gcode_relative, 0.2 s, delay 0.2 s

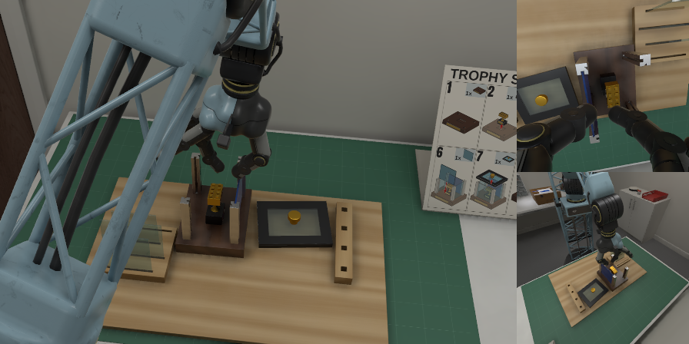R 697 -29 187, 0 11 -99, -1 99 11, 13, tips 0 -19 176, 30 117 164, 0 17 178, -30 113 165. Camera -83 -277 963, 70 17 -70, 27 -96 3

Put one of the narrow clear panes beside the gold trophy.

G91 G1 X-19.6 Y30.3 Z-0.6 A0.0 B-0.1 C-16.3 S13.0
M100 (ring) 0.0 2.7 -2.2
